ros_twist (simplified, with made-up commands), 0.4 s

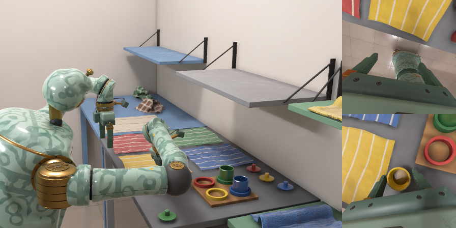R 603 31 816, 40 20 -89, 42 -91 -2, 69. L 399 210 913, 0 0 -100, 0 -100 0, 110. Base. Camera 66 -1205 1408, 38 89 -26, 92 -39 1

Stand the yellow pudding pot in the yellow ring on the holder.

right_twist: {linear: {x: 0.002, y: 0.000, z: 0.001}, angular: {x: 0.00, y: 0.02, z: 0.00}}
right_gripper: {position: 0.065}
left_twist: {linear: {x: 0.000, y: 0.000, z: 0.000}, angular: {x: 0.00, y: 0.00, z: 0.00}}
left_gripper: {position: 0.110}
cmd_vel: {linear: {x: 0.000, y: 0.000}, angular: {z: 0.000}}
